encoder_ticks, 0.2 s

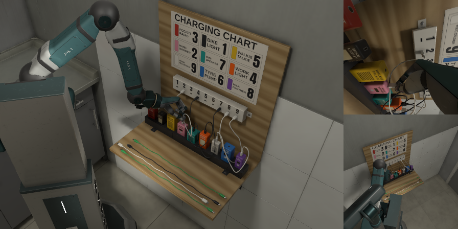R joints 90 46 127 -53 -43, 52 -534 984, -41 -48 -78, 55 -81 21, 0, tips 12 43 125, 16 56 126, 6 44 74. Torso joints 784. Base. Camera -1005 -290 1989, 73 -14 -67, -19 -98 0
3067,2566,3497,1443,1560,0,12,43,125,16,56,126,6,44,74,784,0,0,2048

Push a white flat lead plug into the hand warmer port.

3067,2572,3494,1444,1560,0,16,60,118,20,34,118,6,44,71,784,0,0,2048
